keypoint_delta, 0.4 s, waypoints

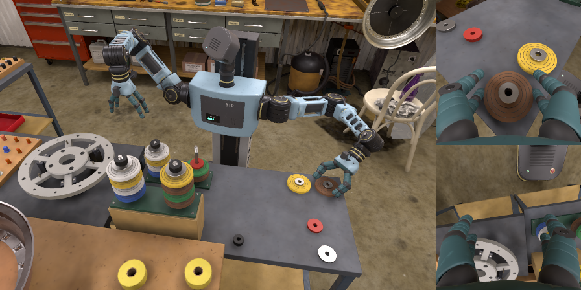R -341 625 898, 0 100 0, 96 0 -29, 112, tips 19 -66 131, 19 66 131, -19 66 131, -19 -66 131. L 410 803 678, -66 64 -39, -51 0 86, 78, tips 19 48 131, 19 -47 131, -19 -49 131, -19 50 131. Base. Camera 1610, 0 67 74, 100 -1 0

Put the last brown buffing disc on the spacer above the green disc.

R500500500 L500490500502500497497500504t500499500i500499500m500502500r500497500 B500500500
